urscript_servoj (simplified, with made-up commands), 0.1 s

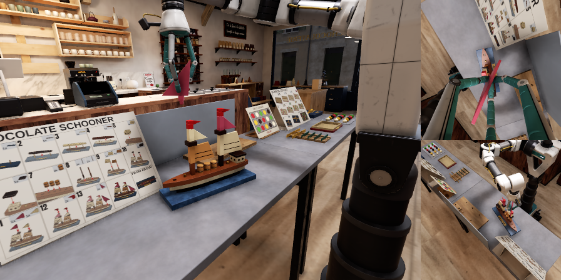R joints 107 6 -90 74 -76 96 -57, 502 124 347, 0 -1 -100, 58 -82 1, 2, tips 0 -10 200, 5 3 199, -5 3 199. Torso joints 383. Base. Camera -14 535 386, 66 -69 -30, -73 -68 -3
servoj([1.8647, 0.1108, -1.5697, 1.2882, -1.3270, 1.6825, -0.9956])
rq_move(252)
set_thumb([0.000, -0.010, 0.200])
set_index([0.005, 0.003, 0.199])
set_middle([-0.005, 0.003, 0.199])
set_torso([0.383])
set_base([0.000, 0.000, 0.0000])

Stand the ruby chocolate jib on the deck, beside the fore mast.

servoj([1.7910, 0.0443, -1.5886, 1.2826, -1.3933, 1.6133, -1.2333])
rq_move(255)
set_thumb([0.000, 0.004, 0.195])
set_index([-0.002, -0.009, 0.194])
set_middle([0.001, -0.007, 0.195])
